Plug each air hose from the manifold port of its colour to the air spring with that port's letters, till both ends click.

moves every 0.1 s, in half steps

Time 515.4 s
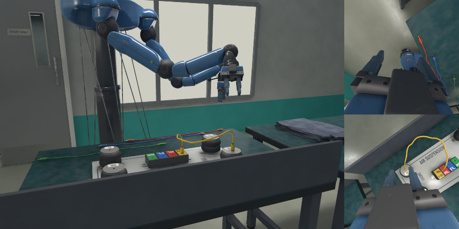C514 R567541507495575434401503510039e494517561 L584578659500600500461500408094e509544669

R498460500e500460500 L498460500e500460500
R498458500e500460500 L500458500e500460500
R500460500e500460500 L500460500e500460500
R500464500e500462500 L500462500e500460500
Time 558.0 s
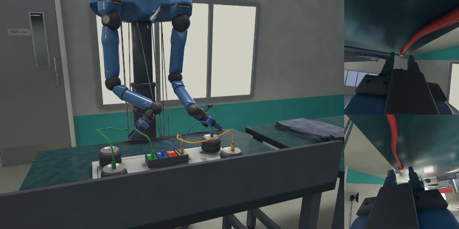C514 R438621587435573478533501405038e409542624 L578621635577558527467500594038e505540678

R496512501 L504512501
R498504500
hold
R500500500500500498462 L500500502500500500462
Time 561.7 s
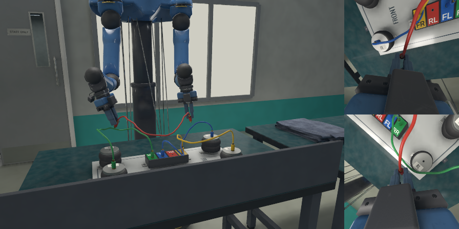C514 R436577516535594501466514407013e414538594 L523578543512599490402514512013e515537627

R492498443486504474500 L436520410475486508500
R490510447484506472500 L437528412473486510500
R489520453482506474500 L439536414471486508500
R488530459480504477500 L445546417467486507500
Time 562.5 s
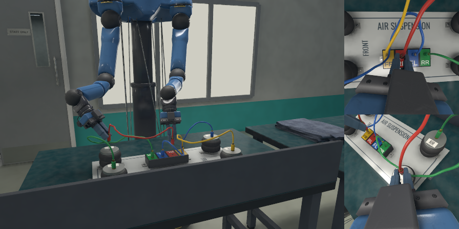C514 R432588498565572477464503407013e407536590 L501596510508586450401502487013e508533617

R500518498491502493500 L501530492484496502500
R502510500495500497500 L504518499490498501500
R500504502498500498500 L502510502494498501500
R500500500
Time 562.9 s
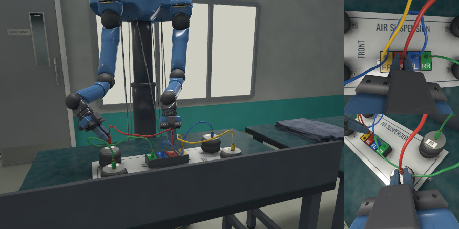C514 R432590498568568473464500407013e407537591 L501601509509582443401499484013e508533619

hold
hold
hold
hold
hold
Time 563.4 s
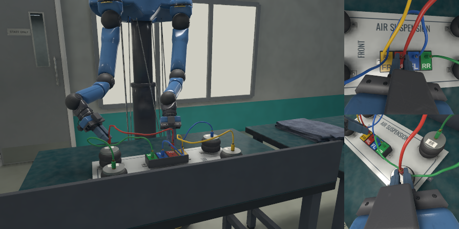C514 R432590498568568473464500407013e407537591 L501601509509582443401500484013e508534619

R500498502 L502500502
hold
hold
hold
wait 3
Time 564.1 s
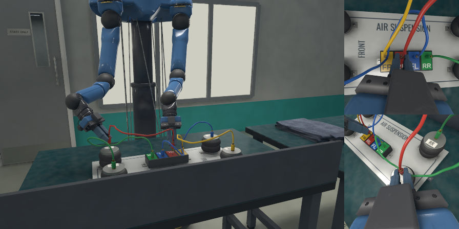C514 R432590498568568474464500407013e407537591 L501601509509582443401500484013e508534619

R500506502500500498500 L498506500
R498514500 L498512500
R498516500 L498514500
R500514500 L498514498498500500500
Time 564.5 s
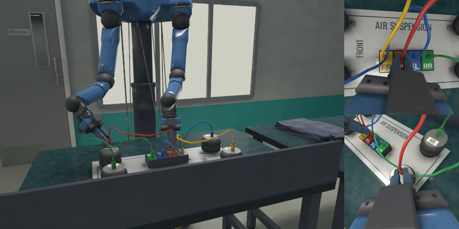C514 R432593498569568473464500407013e407536590 L501604509509582443401500485013e508533618

R500512500 L500514500
R500510500 L500510500
R500512500 L500510500
R500512500 L500512500
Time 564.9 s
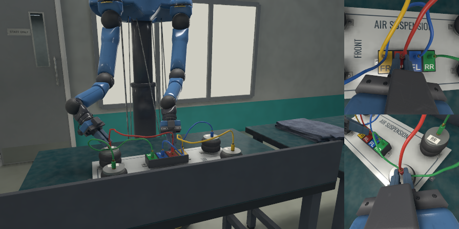C514 R432595498569567473464500407013e406536590 L501606509509581442401500484013e508533617

R500514500 L500514502
R500516500 L500516502
R500516500 L500518502
hold
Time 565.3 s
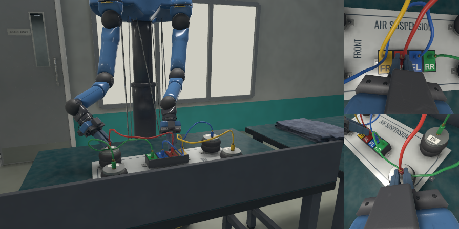C514 R432596498569567473464499407013e406536589 L501607509509580441401500484013e508532617

hold
hold
R502510500502500502500
hold
hold
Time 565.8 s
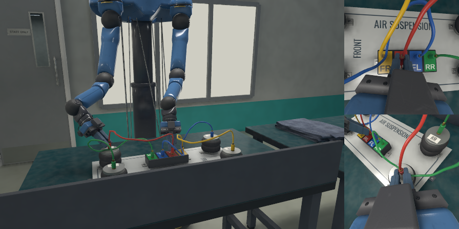C514 R432596498569567473464500407013e406536589 L501607509509581441401500484013e508533617

hold
R502516500 L500516502506500501500
R502520500505500503500 L500522502
R502528500 L501530504508500501500
R502534500507500505500 L503536504510500501500
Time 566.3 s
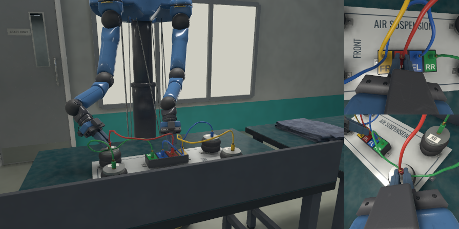C514 R432596498569567473464500407013e406535588 L501607509509581442401500484013e508532616

R502538500 L503542506
R502544500509500507500 L503548506512500500500
R502546500509500509500 L503552506514500500500
R502548500 L503552508
